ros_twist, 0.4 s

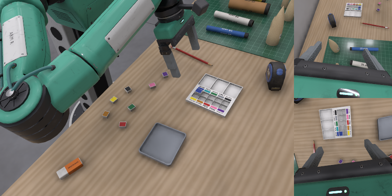R 507 -134 127, 31 2 -95, 5 -100 -1, 110. L 589 263 200, 18 -73 -66, -97 -2 -23, 110. Camera 748 -601 561, -43 51 -74, 83 55 -10

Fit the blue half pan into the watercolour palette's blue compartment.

right_twist: {linear: {x: -0.014, y: -0.004, z: 0.014}, angular: {x: -0.01, y: 0.00, z: 0.01}}
right_gripper: {position: 0.110}
left_twist: {linear: {x: 0.000, y: 0.000, z: 0.000}, angular: {x: 0.00, y: 0.00, z: 0.00}}
left_gripper: {position: 0.110}
